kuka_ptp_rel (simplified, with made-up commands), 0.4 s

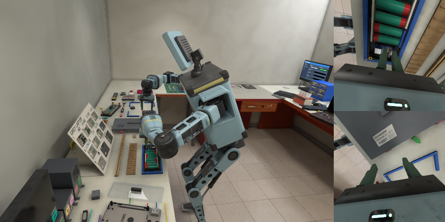R joints 102 67 -79 124 84 -91 -18, 412 -307 907, 0 1 -100, 96 -27 0, 71. L joints 92 35 -82 118 70 -94 -9, 404 120 831, 0 0 -100, 100 0 0, 13. Torso joints 411. Base. Camera 418 1198 1530, -10 -92 -39, -99 10 4

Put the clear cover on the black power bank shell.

R: PTP_REL {A1 0.01, A2 -0.05, A3 0.00, A4 0.02, A5 -0.01, A6 -0.04, A7 0.08}
L: PTP_REL {A1 2.58, A2 4.88, A3 4.60, A4 3.11, A5 5.32, A6 -3.30, A7 4.26}
L: GRIP(16.5)
